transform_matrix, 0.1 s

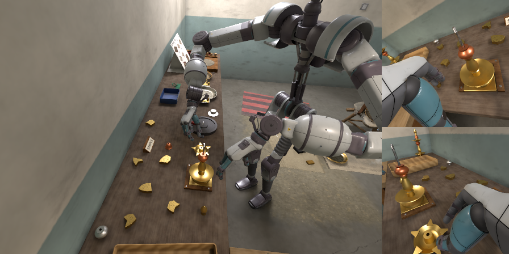R 624 -29 76, -16 56 -81, 96 28 0, 17, tips 22 32 153, 23 84 155, 9 54 93. L 605 300 143, 0 0 -100, -100 0 0, 119, tips 22 14 152, 30 -130 154, 6 -130 154. Base. Camera 1062 763 839, -36 -70 -61, -90 43 4
right matrix: -0.230 0.960 -0.162 0.624 0.780 0.281 0.559 -0.029 0.582 0.002 -0.813 0.076; gripper: 0.017; thumb: 0.022 0.032 0.153; index: 0.023 0.084 0.155; middle: 0.009 0.054 0.093
left matrix: 0.000 -1.000 -0.002 0.605 -1.000 0.000 -0.002 0.300 0.002 0.002 -1.000 0.143; gripper: 0.119; thumb: 0.022 0.014 0.152; index: 0.030 -0.130 0.154; middle: 0.006 -0.130 0.154
base: 0.000 0.000 0.000

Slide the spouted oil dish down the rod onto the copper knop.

right matrix: -0.226 0.961 -0.160 0.618 0.782 0.277 0.559 -0.008 0.581 0.002 -0.814 0.066; thumb: 0.022 0.032 0.154; middle: 0.008 0.055 0.092
left matrix: 0.000 -1.000 -0.002 0.605 -1.000 0.000 -0.003 0.300 0.003 0.002 -1.000 0.143
